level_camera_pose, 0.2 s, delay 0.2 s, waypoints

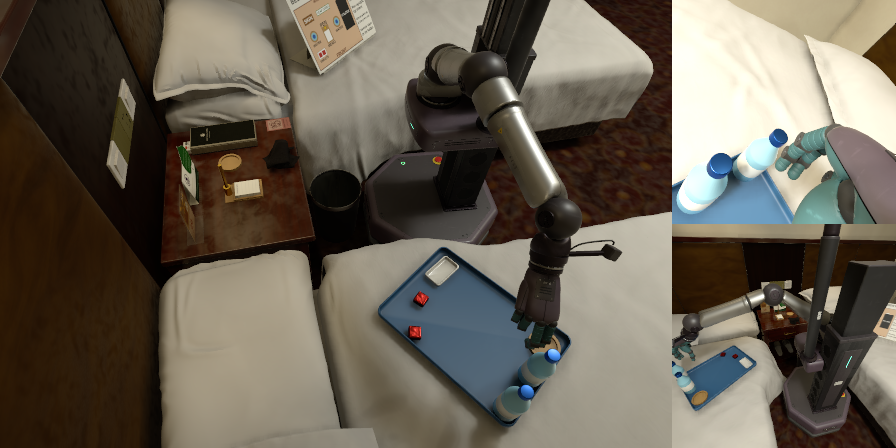R 396 808 336, 5 100 -4, -26 -3 -97, 54, tips 15 12 125, 24 81 125, 6 81 125, -10 40 66, -22 39 60. Base. Camera 1546, -1 80 59, 100 1 0
R599702334505600496474497403054t500500500i500500500m500500500r500500500l500500500 B500500500

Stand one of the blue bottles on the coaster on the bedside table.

R611703324507600496491497400055r500500499l501500500
